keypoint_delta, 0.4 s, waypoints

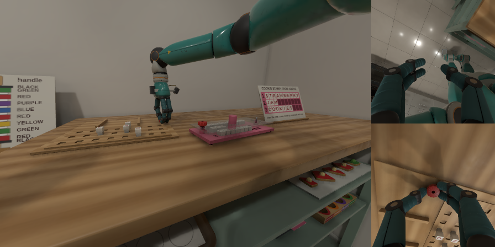R -98 108 515, 0 100 0, 62 0 -78, 20, tips 0 -21 145, 12 16 147, -12 17 147. L -368 -123 -198, 0 100 0, 70 0 72, 30, tips 0 24 146, 12 -23 146, -12 -23 146. Base. Head -46 14. Camera 135, 0 24 97, 100 0 0

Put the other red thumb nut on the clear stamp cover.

R500471500510500487490500513t500510498i500497498m500493498 L500500500503500503497500497t500500500i500500500m500500500
